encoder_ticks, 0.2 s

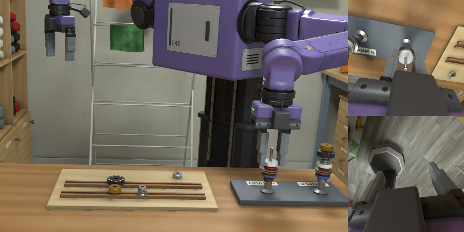R joints 169 -16 -25 131 41 -57 -25, 362 -340 219, 0 0 -100, 0 -100 0, 94. L joints 87 100 83 121 -65 -97 98, 365 443 90, 0 0 -100, 73 -68 0, 31. Torso joints 761. Base. Camera 1221 926 420, -72 -65 -25, -68 73 5
3976,1861,1769,3541,2516,1401,1762,94,3037,3188,2989,3429,1304,942,3166,31,761,0,0,2048

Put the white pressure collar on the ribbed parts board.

3976,1861,1768,3541,2516,1402,1761,94,3059,3198,3027,3439,1363,871,3196,0,761,0,0,2048
